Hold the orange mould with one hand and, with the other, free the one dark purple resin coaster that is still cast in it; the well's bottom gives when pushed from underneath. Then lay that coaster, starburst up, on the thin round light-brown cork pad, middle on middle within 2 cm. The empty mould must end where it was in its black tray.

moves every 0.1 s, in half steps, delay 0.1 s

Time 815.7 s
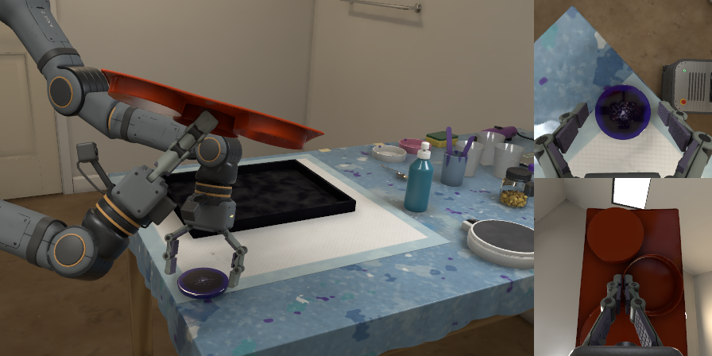C521 R478547421564433536489539592003e366566425 L475625450490594468405500530106e409556505

hold
hold
hold
hold
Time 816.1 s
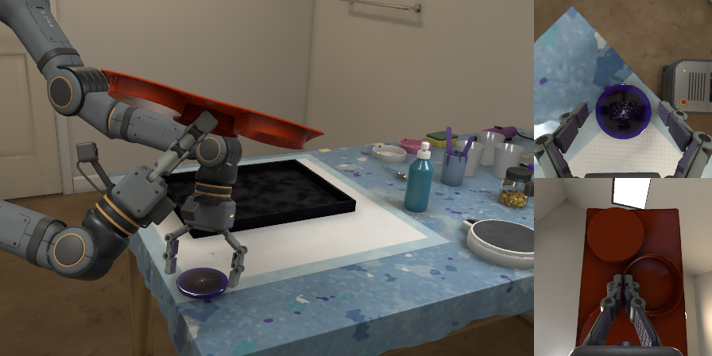C521 R478547421564433536489539592003e366566425 L475625450490594468405500530106e409556505

hold
hold
hold
R492498503 L498474499
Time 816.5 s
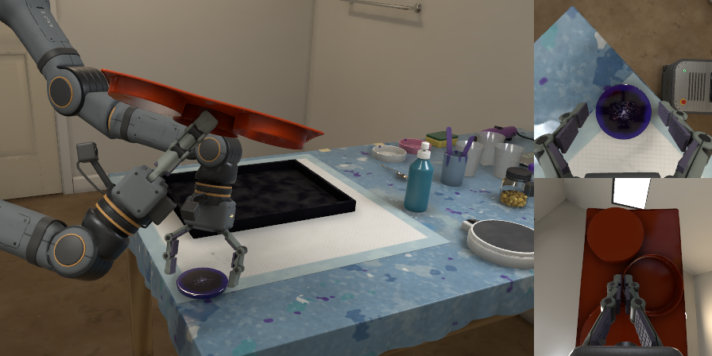C521 R478547421564433536489539592003e366566425 L475625450490594468405500530106e409556505

R486502508 L500448500
R481504510 L505414504499500502500
R480504512 L510394513499498504500
L525384523498494506500
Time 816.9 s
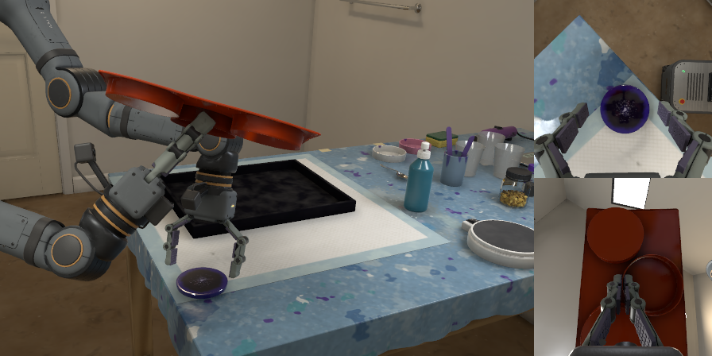C521 R477548422565433536489539592003e364567426 L475618450490594468405500530106e408557505

L539384532499492508500
L549386539498490510500
R497498501 L551386539498490510500
L550384537498488510500
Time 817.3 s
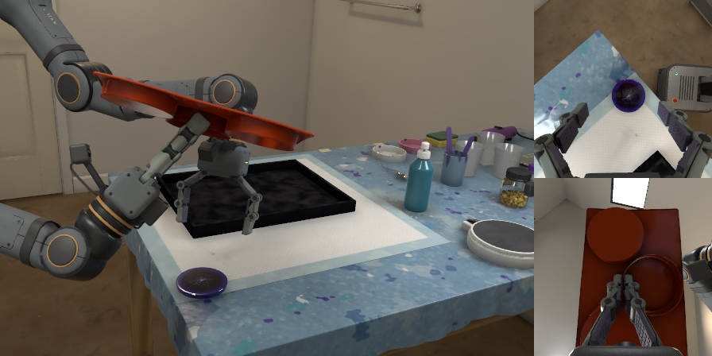C521 R475548423564433536489539592003e363568427 L481599454488593466403497526106e413553507

L547382534499488508500
L545380526499488508500
L542378519497488507500
L538376508497488507500
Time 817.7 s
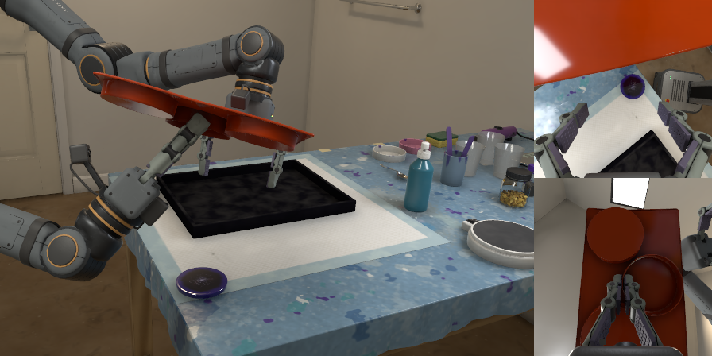C521 R475548423564433536489539592003e363568427 L490579460486592465402492519106e423543510

L529374496497488507500
L520376478497486507500
L507380460497486507500
L491390436497486507500
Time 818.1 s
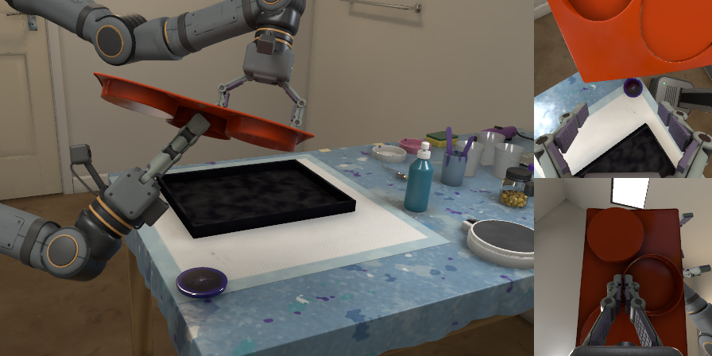C521 R475548423565433536489539592003e363568427 L496558460484591462401487512106e431529510

L473404421498488510500
L458424406498490510500
L445440399498492510493
L439456399499492508500
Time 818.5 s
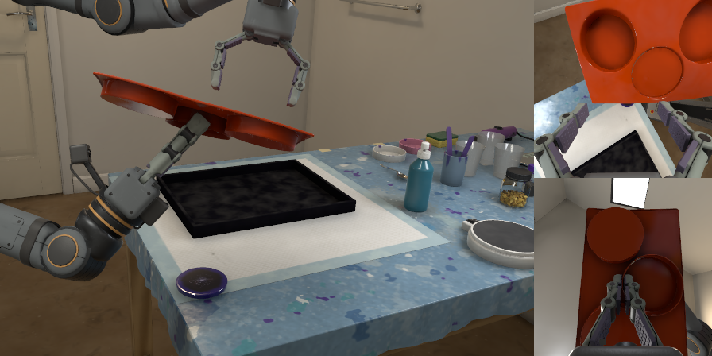C521 R475548423564433536489539592003e363568427 L493542448482590460402482504106e433515503

L437464404499494508490
L443474422499496508500
L453480440500498506500
L469488469
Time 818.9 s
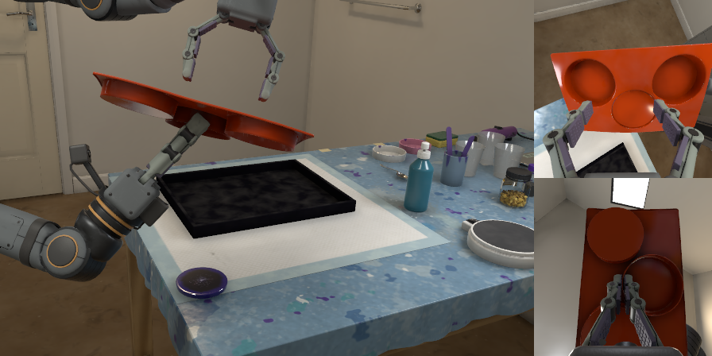C521 R475548423564432536489538592003e363568427 L483535429478588459403476500096e428508494

hold
hold
hold
hold
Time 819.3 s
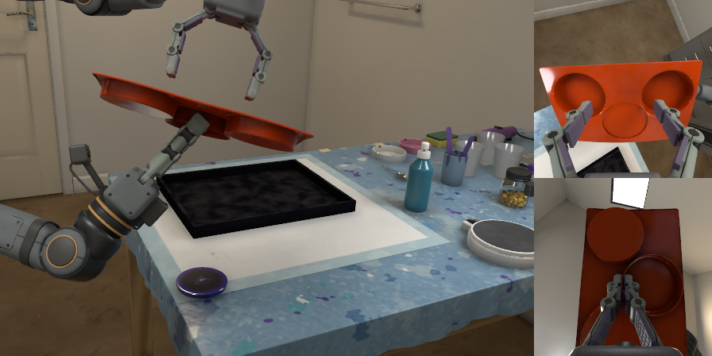C521 R475548423564433536489539592003e363568427 L480534426477588459403475500096e428508492

L495498502
hold
L493506497
L490518494
L487530489
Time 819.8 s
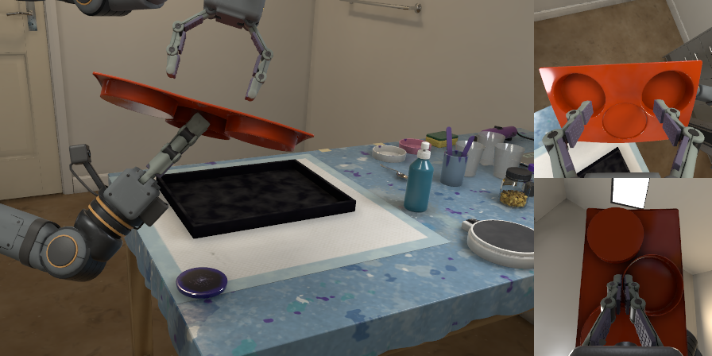C521 R475548423564433536489539592003e363568427 L480534426477588459403475500096e428508492

L484536485500498500500
L485534483
L484532485
L488520491499500497500
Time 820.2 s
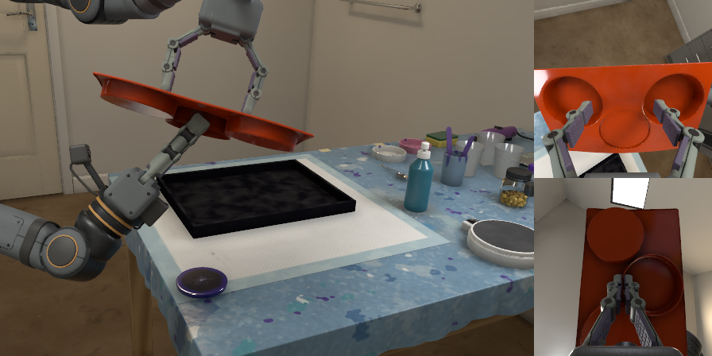C521 R475548423565433536489539592003e363568427 L479540423477588459403475499096e426512491

hold
L493502502
L495498502500500500460
L495498502500500500460
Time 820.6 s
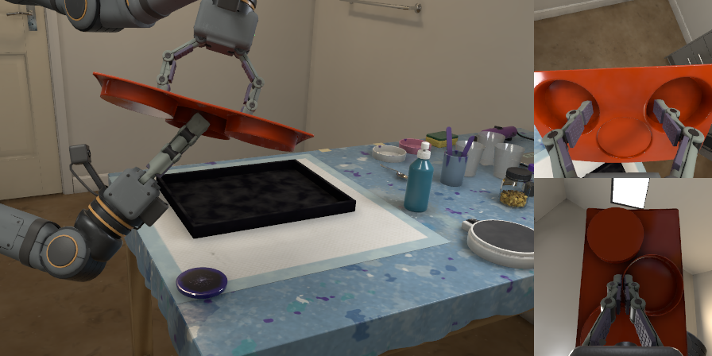C521 R475548423564433536489539592003e363568427 L478543422478588458403476499096e425514490

L497498503500500500460
hold
L496498505500500500460
L497498503500500500460
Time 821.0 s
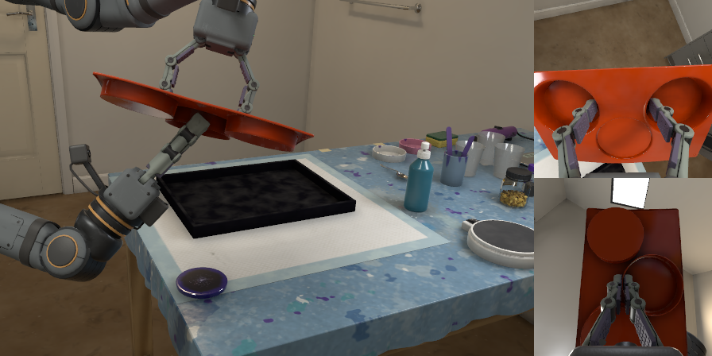C521 R475548423564433536489539592003e363568427 L478543422478588458403476499079e425514490

L495498502500500500490
L495498502500500500490
L495498502500500500490
hold
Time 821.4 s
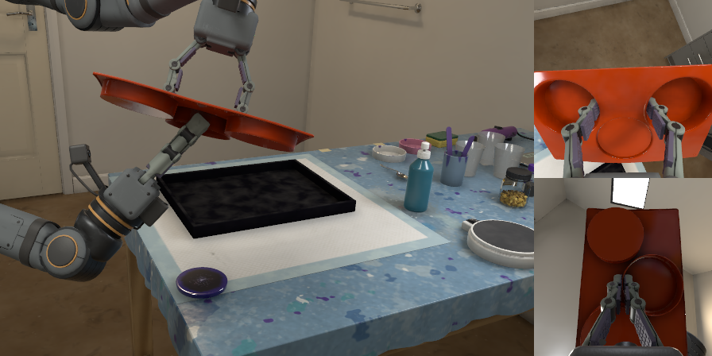C521 R475548423565433536489538592003e363568427 L478543422478588458403476499074e425514490

hold
hold
hold
hold
hold
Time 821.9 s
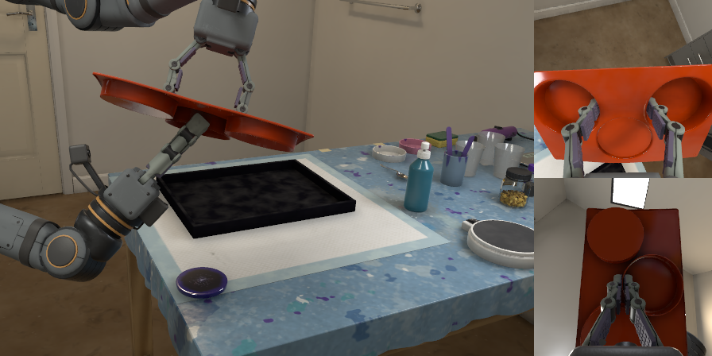C521 R475548423565433536489538592003e362568427 L478543421478588459403476499074e425514490

L494498504
hold
hold
L494500504
hold
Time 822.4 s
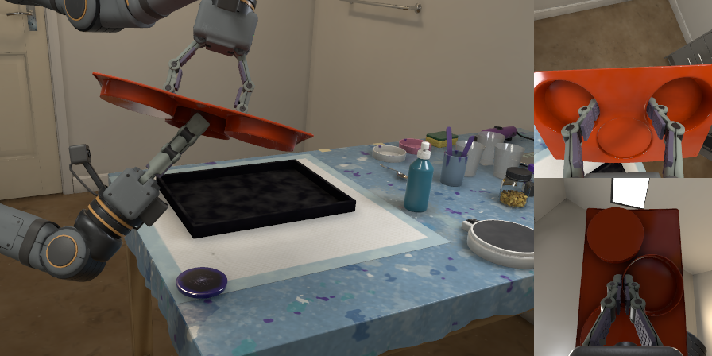C521 R475548423564433536489539592003e362568427 L478543422478588458403476499074e425514490

hold
hold
hold
R499494502500500500511
hold
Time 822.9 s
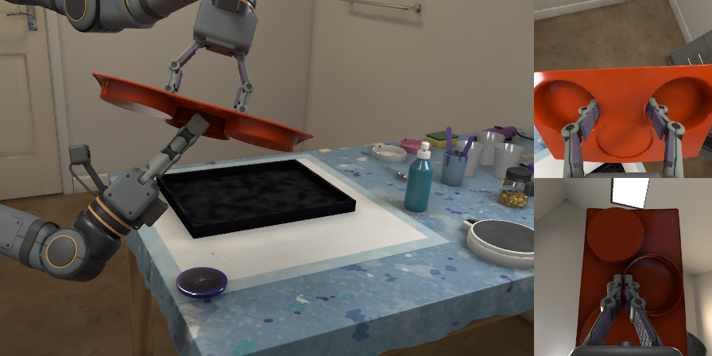C521 R475549423564433536489539592003e362568427 L478543422478588458403476499074e425514490

hold
L495498502
R499496504
R496506499
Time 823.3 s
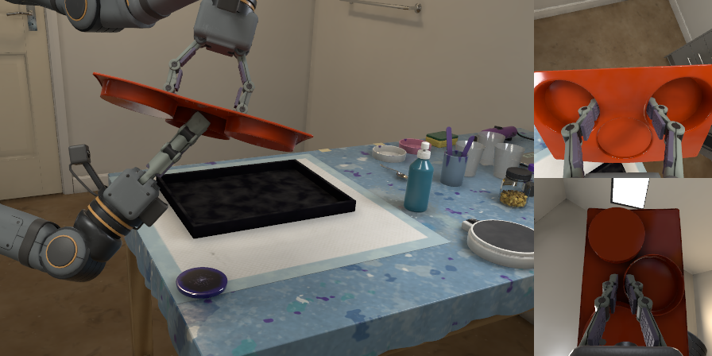C521 R475548423564433536489538592016e362568427 L478543422478588459403476500074e425514490

R493520491500500500525
R485536483 L503490514498498499500
R475546477500500500540 L514478529498496499500
R468546479500500500530 L533490554500492500500
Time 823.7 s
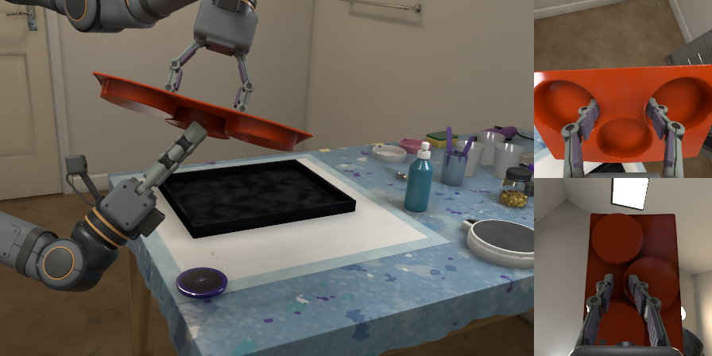C521 R473554420564432536489538592047e362568425 L479542423479588458403476499074e426515491

R466540482 L550520575502490501500
R475526488 L557554589502486501500
L561572597503486499500
L556576599505484498500
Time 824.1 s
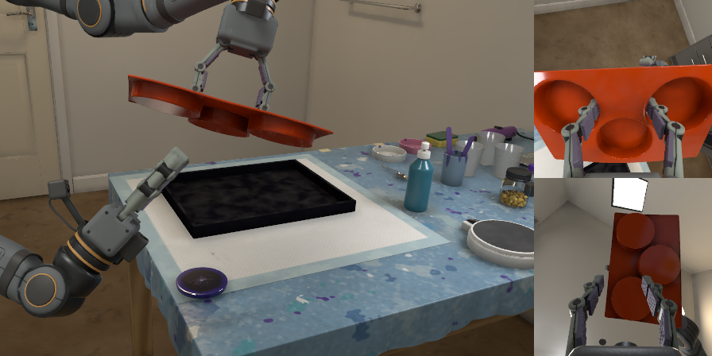C521 R469559417565433536489538592064e360569423 L487547434481588457403475493074e428517496

L552576602507486498500
L544576606507486498500
L540576606508486497500
L534576610510486497500
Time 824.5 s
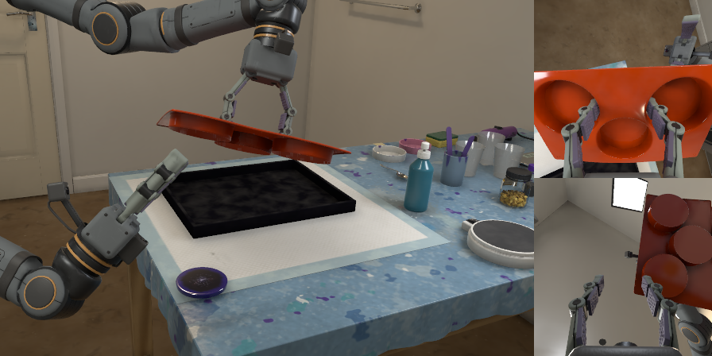C521 R469560417564433536489538592064e360569423 L496560452485590459404476484074e431525505

L531574611512486496500
L526572614512488498500
L524572615512488496500
L518570619512490496500
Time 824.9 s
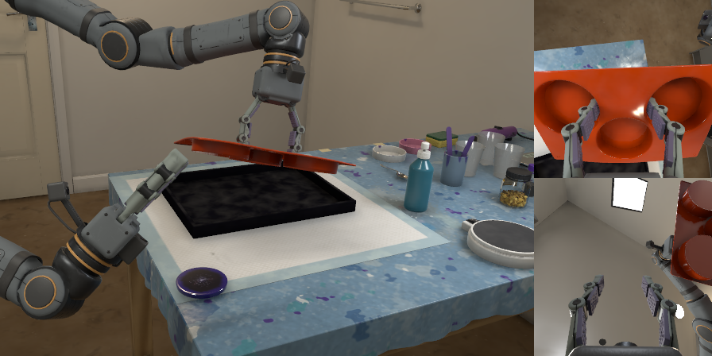C521 R469560417564433536489538592064e360569423 L502574471489592463405479475074e431533515

L513566619514490497500
L510562622514490497500
L506560623517490496500
L502558626517492496500
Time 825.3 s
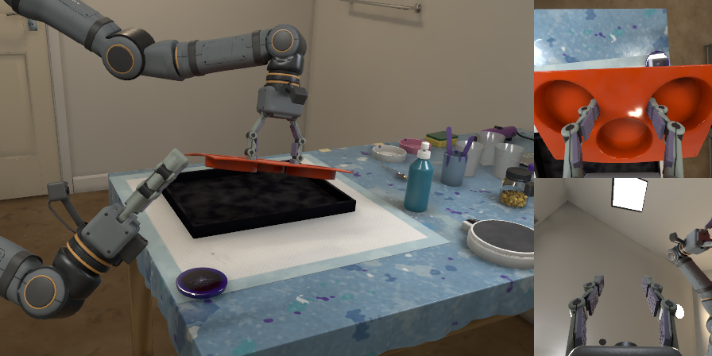C521 R469560418564433536489538592064e360569423 L505587494494595471407484467074e429542527

L498556626519492497500
L495550627519494497500
L491548627520494497500
L487542630520494497500
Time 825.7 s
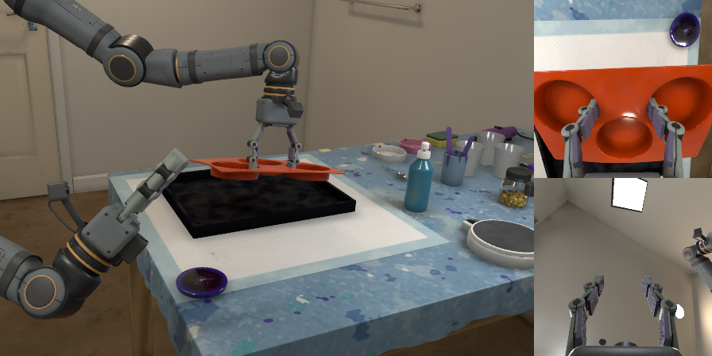C521 R469560418564433536489538592064e360569423 L505597516497598481408489462074e426546538

L485540632521494495500
L483536631521496495500
L480536627523498496500
L482548607520498499500
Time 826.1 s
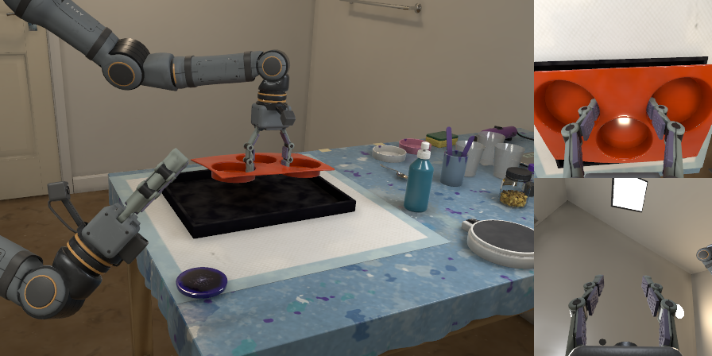C521 R469559418564433536489538592064e360569423 L503603535499600491409495459074e423549546

L486564580515498500500
L491576546509500499500
L492580520
L494570504
